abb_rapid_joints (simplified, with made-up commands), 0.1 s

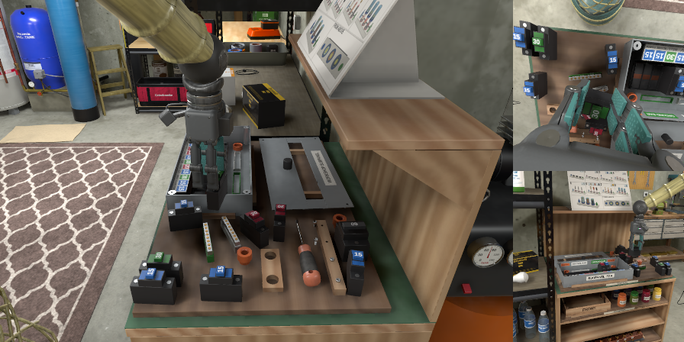R joints 145 31 27 113 -51 -55 79, 673 -221 172, 0 0 -100, 59 81 0, 41. Torso joints 643. Camera 470 -846 558, 38 77 -50, 90 -44 1
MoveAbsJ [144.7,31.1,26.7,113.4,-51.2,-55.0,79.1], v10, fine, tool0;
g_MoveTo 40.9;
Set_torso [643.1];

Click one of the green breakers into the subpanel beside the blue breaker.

MoveAbsJ [141.9,31.5,31.2,112.5,-53.4,-57.1,67.0], v200, fine, tool0;
g_MoveTo 30.1;
